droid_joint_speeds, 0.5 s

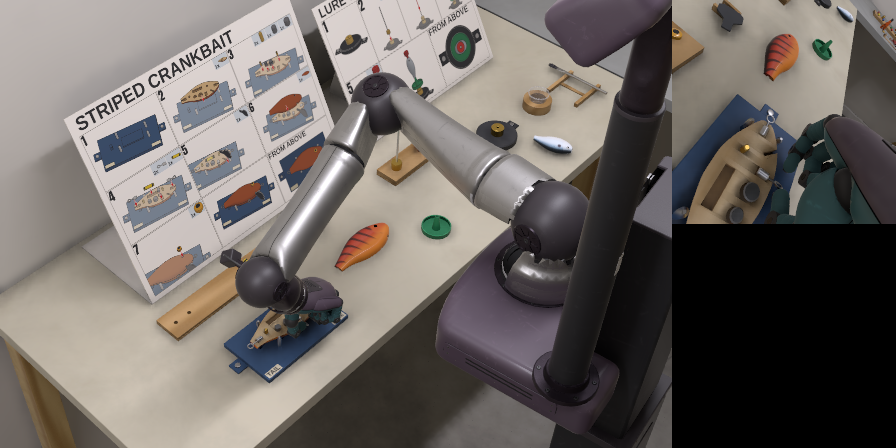R joints 12 90 70 104 -88 106 -172, 384 148 26, -3 2 -100, -11 -99 -2, 8, tips 17 30 107, 18 64 108, 6 44 71, -10 41 61, -22 41 55. Torso joints 787. Base. Camera -303 1023 1408, 41 -57 -71, -80 -59 1

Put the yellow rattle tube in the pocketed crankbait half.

[0.03, 0.05, 0.12, 0.02, -0.03, 0.13, 0.00, 0.91, 0.000, 0.000, 0.000, 0.000, 0.000, 0.000, 0.000, 0.000, 0.002, 0.000, 0.001, 0.007, 0.001, -0.002, 0.003, 0.004, 0.000, 0.000, 0.000]
